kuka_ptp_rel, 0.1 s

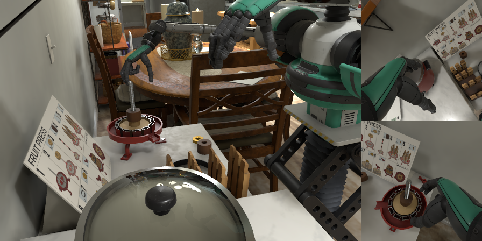R joints 80 74 -70 88 99 -58 14, 553 -358 245, -3 36 -93, 100 6 -1, 72, tips 15 3 125, 23 90 126, 7 90 125, -10 40 66, -22 39 60. L joints 124 69 -77 117 91 -98 47, 407 251 454, 0 0 -100, -100 0 0, 96, tips 15 12 123, 21 -106 124, 4 -106 125, -13 -107 122, -28 -104 102. Torso joints 315. Base. Camera 649 781 591, -20 -89 -42, -97 23 -3

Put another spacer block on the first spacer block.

R: PTP_REL {A1 -1.60, A2 3.23, A3 -1.35, A4 8.31, A5 -9.34, A6 1.43, A7 13.43}
L: PTP_REL {A1 -0.01, A2 -0.08, A3 -0.02, A4 -0.04, A5 -0.02, A6 0.00, A7 0.03}
